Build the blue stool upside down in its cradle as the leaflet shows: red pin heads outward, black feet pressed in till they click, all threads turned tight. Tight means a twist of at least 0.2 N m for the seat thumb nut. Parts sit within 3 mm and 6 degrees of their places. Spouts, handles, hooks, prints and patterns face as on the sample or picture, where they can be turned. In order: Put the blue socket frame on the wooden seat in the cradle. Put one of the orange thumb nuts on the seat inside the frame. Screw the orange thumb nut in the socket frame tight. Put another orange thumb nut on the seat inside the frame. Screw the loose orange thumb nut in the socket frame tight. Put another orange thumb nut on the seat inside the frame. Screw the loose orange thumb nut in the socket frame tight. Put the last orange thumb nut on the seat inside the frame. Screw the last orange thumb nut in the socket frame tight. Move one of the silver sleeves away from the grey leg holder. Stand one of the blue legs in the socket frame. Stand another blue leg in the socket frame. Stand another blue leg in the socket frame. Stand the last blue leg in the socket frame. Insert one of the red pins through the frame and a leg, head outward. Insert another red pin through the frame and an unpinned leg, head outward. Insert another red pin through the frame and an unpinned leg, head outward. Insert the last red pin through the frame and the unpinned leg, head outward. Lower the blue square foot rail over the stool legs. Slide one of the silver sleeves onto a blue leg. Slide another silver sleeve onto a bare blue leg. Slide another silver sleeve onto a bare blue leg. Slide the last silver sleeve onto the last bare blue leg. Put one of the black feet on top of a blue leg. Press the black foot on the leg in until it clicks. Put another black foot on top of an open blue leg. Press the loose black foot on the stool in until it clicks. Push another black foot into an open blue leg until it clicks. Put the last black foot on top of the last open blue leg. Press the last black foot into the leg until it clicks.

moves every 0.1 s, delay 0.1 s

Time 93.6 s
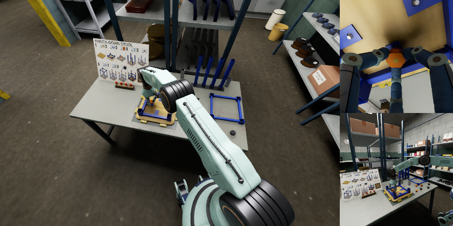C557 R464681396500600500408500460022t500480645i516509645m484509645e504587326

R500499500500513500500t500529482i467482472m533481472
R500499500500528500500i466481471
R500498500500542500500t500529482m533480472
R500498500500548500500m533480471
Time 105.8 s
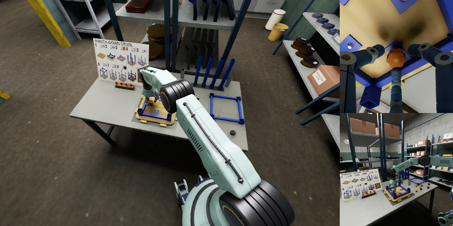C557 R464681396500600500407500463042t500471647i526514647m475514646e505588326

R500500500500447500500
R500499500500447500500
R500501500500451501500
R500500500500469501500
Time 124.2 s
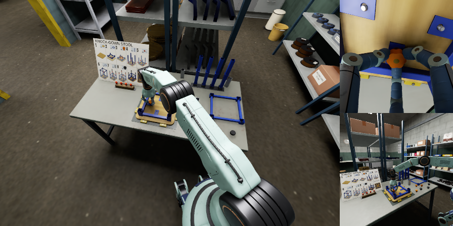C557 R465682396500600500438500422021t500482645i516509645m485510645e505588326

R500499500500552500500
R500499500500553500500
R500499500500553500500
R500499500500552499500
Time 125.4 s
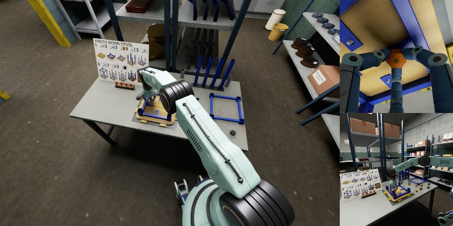C557 R465682396500600500490500599020t500482645i516509645m485509645e504588326

R500499500500552500500
R500499500500553500500
R500499500499554500500
R499499500499554500500t500530480i462482470m532476471
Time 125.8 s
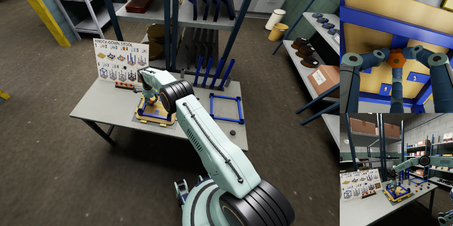C557 R465682396500600500563500577021t500482645i518507645m487511644e505588326

R499499500500553499500t500530481i460485470m529475472
R499499500500554499500i459487470m526473473
R499499501500551500500i457489470m523471474
R500499502500539500500t501529482i456491470m521470475
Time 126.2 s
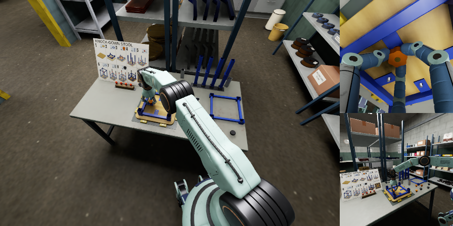C557 R465682396500600500599500510022t500482645i523502645m493514643e504588326

R500499503500526499500t501528482i455494471m519468476
R500500501500497500500t501528482i454496471m517467476
Rt501528483i453497471m516466476
Rt501528483m517466476
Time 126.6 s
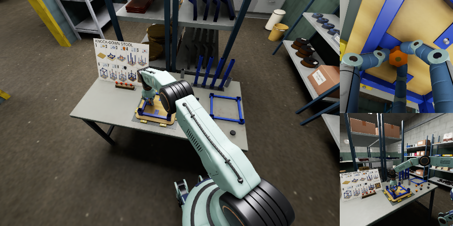C557 R464682396500600500600500493022t500482645i523503645m493514644e504587326

Rt502528483m518466475
Rt502528482i454496470m517465474
R500500500500500500500t502528483i453497470m517464474
Rt502528483
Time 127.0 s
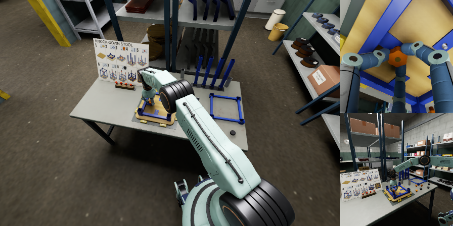C557 R464682396500600501600500494022t500482645i522504645m492514644e504587326

Rt502528483i453498470m517463474
Rt502528482i452498469m516462473
R500500500500500500500t503528483m516461473
Rt503528483i452499469
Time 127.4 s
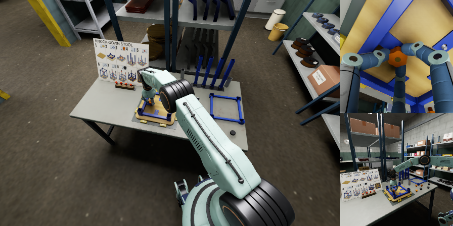C557 R464682396500600501600500496021t500482645i522504645m491514644e504586325

Rt503528483
Rt503528482i451500468
Rt503528483
Rt502515492i468497484m515479485
R500500500499504500500t500500501i499500500m501500500
Rt500498500i502501500m498501500
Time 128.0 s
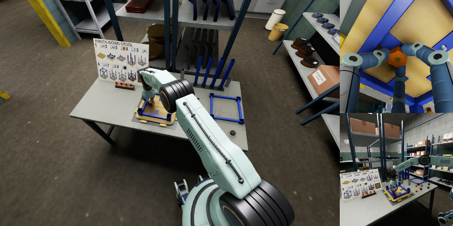C557 R464682396500600501600500496023t500481645i523504646m491514644e504587326

R500501500499503500500t500496500i503502500m496501500
R500501500t500492500i504506500m489502501
Rt500491500i504507500m486503501
Rt500494501i501509501m488500502
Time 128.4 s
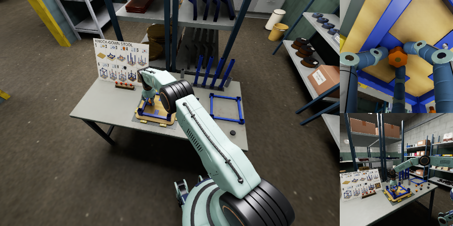C557 R464682396500600500600500493037t500473646i527509646m482517645e504587326

Ri498505501m493498502
hold
Ri498501500
R500493500m500499500
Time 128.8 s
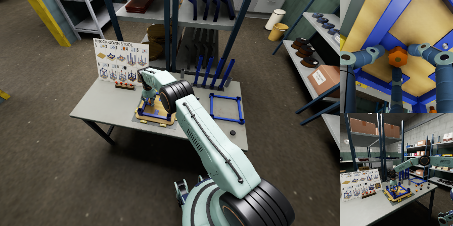C557 R464682396500600500600500493042t500471646i525514647m475515647e504587326

R500482500
R509474498500497500500
R524473493500492500500
R539478489500489500500
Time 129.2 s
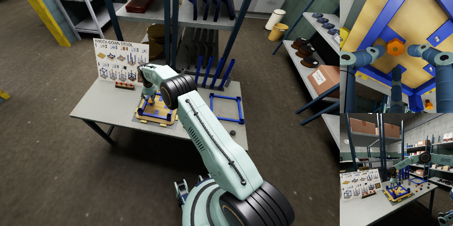C557 R469672394500600500600500499042t500471646i525514647m475515647e508575325

R548487486500487500500
R552495485499486500500
R552499485499487500500
R552502485500487499500
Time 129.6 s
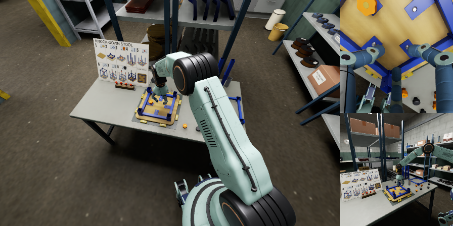C557 R491669388499600500598501518042t500471646i525514647m475515647e519557323

R553503484500487499500
R553504484499487500500
R552504484499487500500
R551505484500487499500
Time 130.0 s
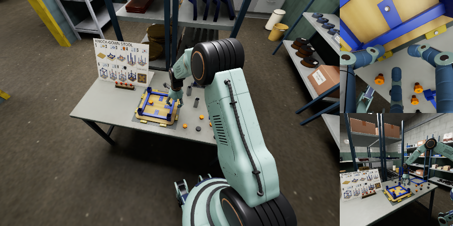C557 R514671381499600500593501538042t500471646i525514647m475515647e530548321

R551506484500486499500
R552507484500486500500
R552508483500487500500
R550509483500487499500
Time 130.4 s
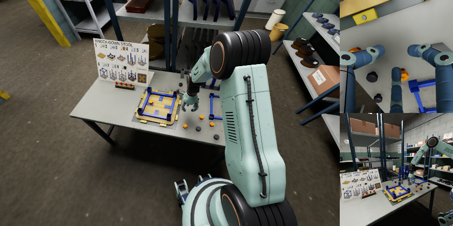C557 R536674374499600500583500555042t500471646i525514647m475515647e541543320

R548511483499487499500
R540511486499489500500
R529510490500492500500
R517507495500495499500
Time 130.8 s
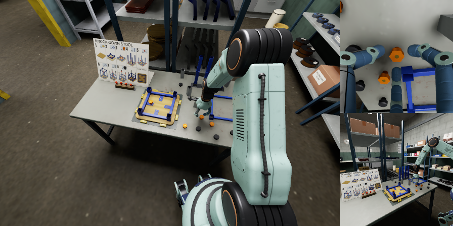C557 R553678368499600500573500568042t500471646i525514647m475515647e549543320

R507503498
hold
R500500500
hold
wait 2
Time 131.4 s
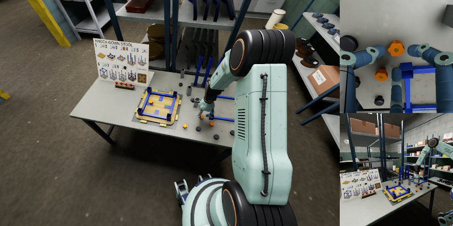C557 R555679367500600500572500570042t500471646i525514647m475515647e550544321

R500501500
hold
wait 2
R500508500501502500500
R500517500501504500500
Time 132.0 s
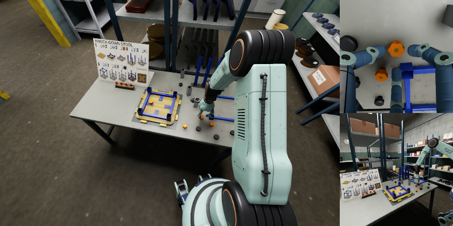C557 R555680367500600500572500569042t500471646i525514647m475515647e550545322

R500519500
R499516500
R500509500
R500503500
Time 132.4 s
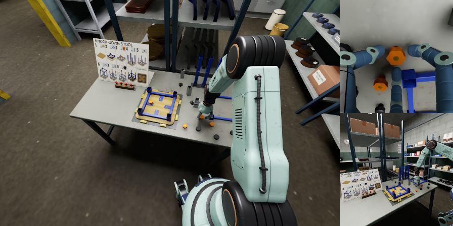C557 R555687367500600500574500567042t500471646i525514647m475515647e550549324

hold
hold
Rt500512500i490494500m510494500
hold
Rt500504500i497499500m502498499
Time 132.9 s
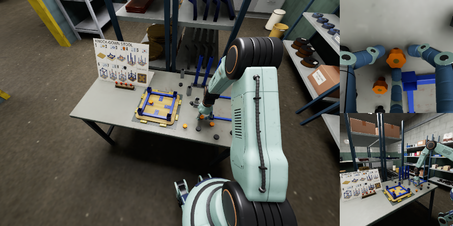C557 R555688367500600500574500567032t500477647i521512647m479512647e550550325

Rt500509496i488493494m513492494
Rt500517491i478487487m523487486
Rt500525486i470482478m531482478
R500494500t500528483i466481474m534480473
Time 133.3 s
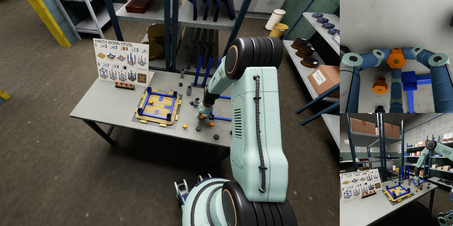C557 R555688367500600500574500567022t500481646i517509646m484509646e550549324

R499484501500499500500
R491476504500494500500m533481474
R477473509500488500500i467482475
R464476514499485500500t500526484
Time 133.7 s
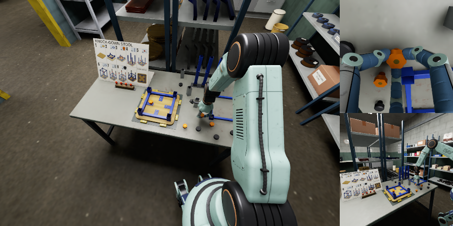C557 R552680368500600501570499571021t500482645i516509645m484509646e548544321

R456482518499483501500
R454489519500483501500
R453493519500483500500t500527484i467481474m534480473
R452495518500483500500
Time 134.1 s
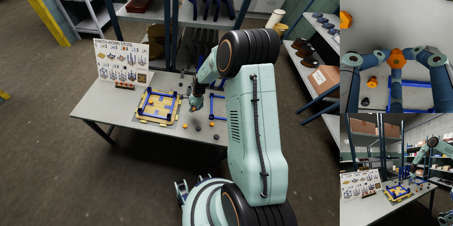C557 R534673376500600500550500586021t500482645i516509645m484509646e538545321

R452497518500483501500
R452499518500483501500
R452502517501483501500
R453506515501483501500
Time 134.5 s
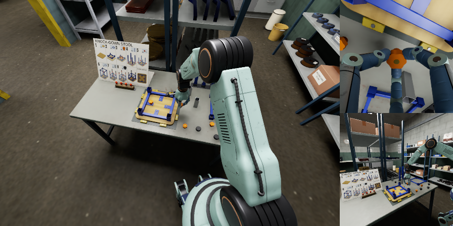C557 R513672384500600500527500596021t500482645i516509645m484509646e528552323

R455509513500484500500
R463510511500488500500
R474509507500494501500
R485506504
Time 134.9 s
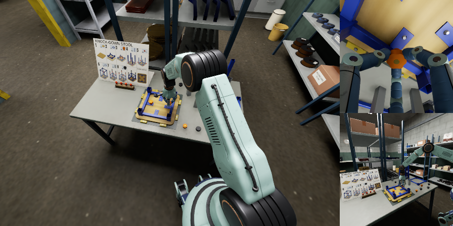C557 R495675389500600500506500600021t500482645i516509645m484509646e520561325

R494503501
R499501501501500500500
hold
hold
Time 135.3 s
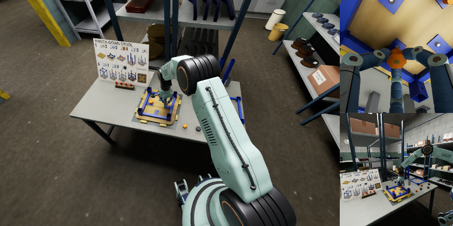C557 R493677390500600500506500600021t500482645i516509645m484509646e519563325

R501505500
R501510501
R501511501
R500509500
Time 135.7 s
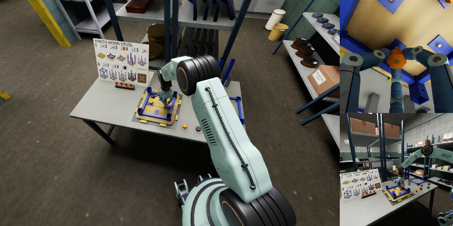C557 R493679390500600500506500600021t500482645i516509645m484509646e518565326

R500505500
hold
hold
R501501501500520500500
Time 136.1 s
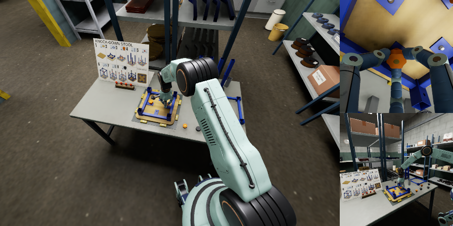C557 R493681390500600500506500600021t500482645i516509645m484509645e518566327

R501501501500540500500
R500501501500548499500
R500501501500548499500
R501501501500549500500
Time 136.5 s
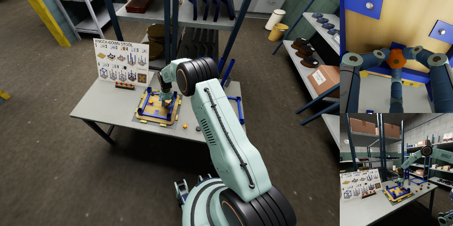C557 R493681390500600500557500582021t500482645i516509645m484509645e518566327

R501501501500550500500
R501501501500549500500
R501501501500549500500
R501501501499550500500
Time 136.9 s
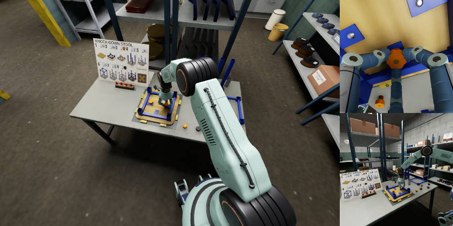C557 R493681390500600500597500524021t500482645i516509645m484509646e518566327

R501501501499546499500
R501501501500529499500
hold
hold
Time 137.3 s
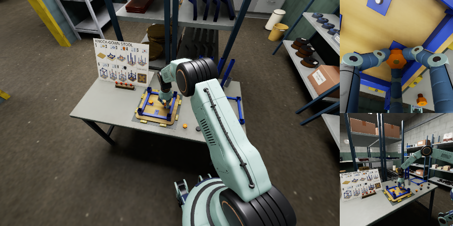C557 R493681390500600500596500471021t500482645i516509645m484509646e518566327

hold
R500500500
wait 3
R501500501t500517492i478488487m522486486
R501500501500499500500t500503499i496498499m504497499
R501500501500494500500t500498500i501501500m499501500
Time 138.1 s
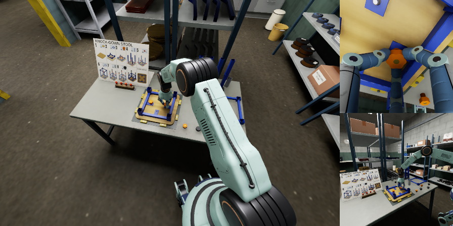C557 R493681390500600500596500472022t500481646i516509646m483509646e518566326

R501501501500487500500t500497500i503502500m498502500
R500501500500471500500t500493500i507504500m494505500
R500500500500456500500t500491500i509505500m492506499
R500499500500450501500t500492501i507504501m493505500
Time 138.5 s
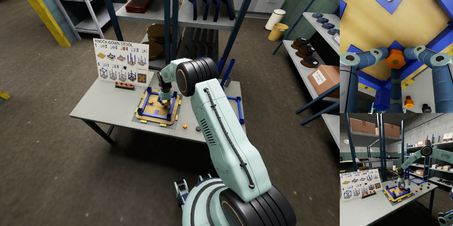C557 R493681390501600500599499513036t500474646i522513646m478513646e518566326

R500499500500448501500t500496500m496502500
R500500500500447500500m499500501
R500500500500447500500
R500499500500448501500
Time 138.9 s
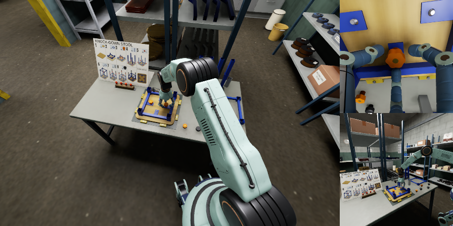C557 R493681390500600500561500579044t500470646i526515647m474515647e518566326

R500499500500448501500
R500500500500448500500
R500500500500448500500
R500499500500447500500
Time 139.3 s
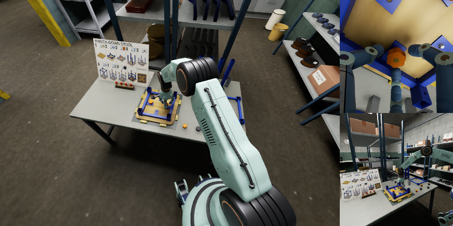C557 R493681390500600500488500599044t500470646i526515647m474515647e518566326

R500499500500448501500
R500500499500448501500
R500500499501447500500
R500499500501447500500
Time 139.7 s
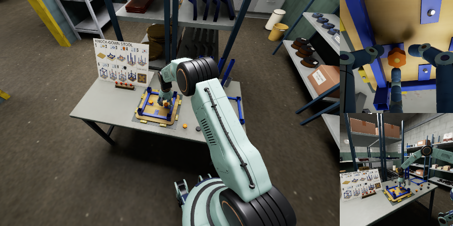C557 R493680390500600500421500562044t500470646i526515647m474515647e518565326

R500499500500448500500
R500500500500448500500
R500500500500447500500
R500500500500448501500
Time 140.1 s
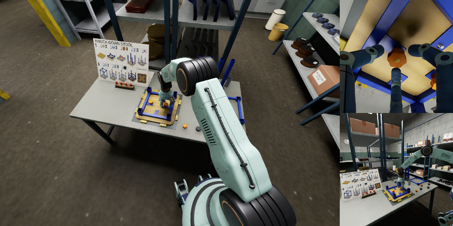C557 R493680390500600500401500488044t500470646i526515647m474515647e518565326

R500500500500448501500
R500499500500447500500
R500499500500447500500
R500500500500448500500
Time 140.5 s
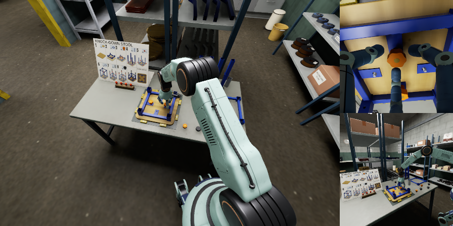C557 R493680390500600499438500421044t500470646i526515647m474515647e518565326

R501500500501451501500
R503499501501469501500
R506499503500489500500
R507500512
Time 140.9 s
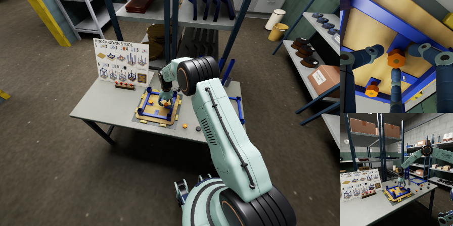C557 R494680391500600500481500402044t500470646i526515647m474515647e519565327

R507500520
R513500519m502498499
R521501511m503497499
R523500498m505497499
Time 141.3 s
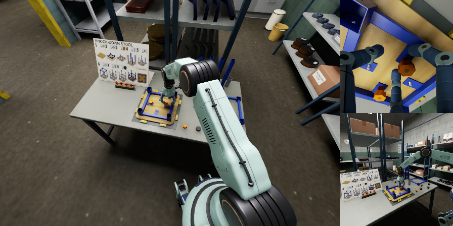C557 R500680397500600500481500402046t500470646i526515647m470515647e522569329

R520500487m506499499
R510500479m506501499
R500501476
R493501482m501506500
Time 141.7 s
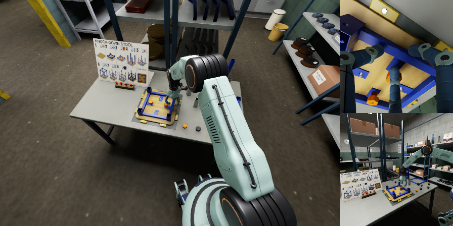C557 R505680390500600500481500402040t500470646i526515647m478510645e524562327

R491501491m498506501
R491501497
R492500498m497501501
R492500497
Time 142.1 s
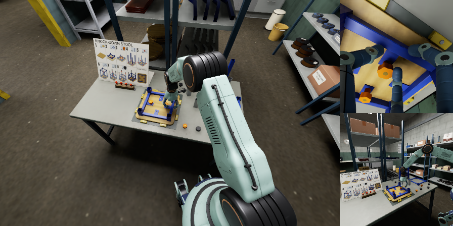C557 R501680388500600500481500402043t500470646i526515647m476516646e522561326

R491500498
R487500506m498499501
R484500514
R490501521m497497500
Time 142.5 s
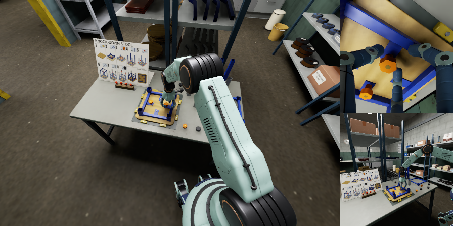C557 R496680390500600500481500402044t500470646i526515647m475517647e520564326

R501501523
R513500519m499496499
R521500511m502496499
R523500498
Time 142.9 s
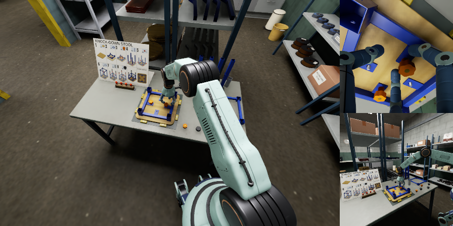C557 R500680397500600500481500402046t500470646i526515647m470514647e522569329

R520500487m504499499
R510500479m504501500
R500501475m504505500
R493501482m500505501
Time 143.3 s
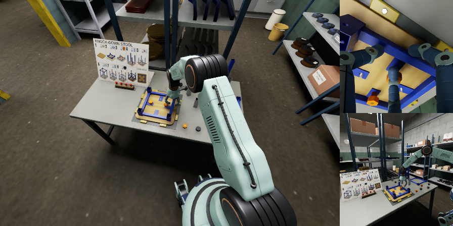C557 R505680390500600500481500402040t500470646i526515647m477509645e524562327

R490501491m498507502
R491501496m496506502
R492501497m495506502
R491501497m494504502
